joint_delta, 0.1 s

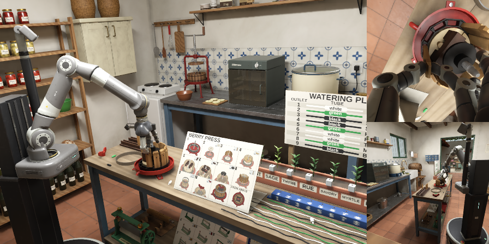R joints -48 27 -38 105 12 64 -114, 553 193 165, 0 14 -99, -4 99 14, 2, tips 0 -14 174, 30 95 176, 0 11 177, -30 99 175. Torso joints 718. Base. Camera 1148 -1281 799, -24 92 -30, 97 23 -8

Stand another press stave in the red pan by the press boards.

R503505505506510487499498t500522489i500500500m500463478r500499500 B500500500
